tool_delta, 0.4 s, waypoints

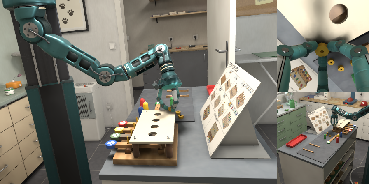R 108 354 934, -1 100 1, -27 -1 96, 20, tips 0 -20 152, 16 9 152, -15 9 152. Base. Camera 466, -3 28 96, 100 10 0

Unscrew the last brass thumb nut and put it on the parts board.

R500500500501500395484t500509496i490494495m511494494 B500500500
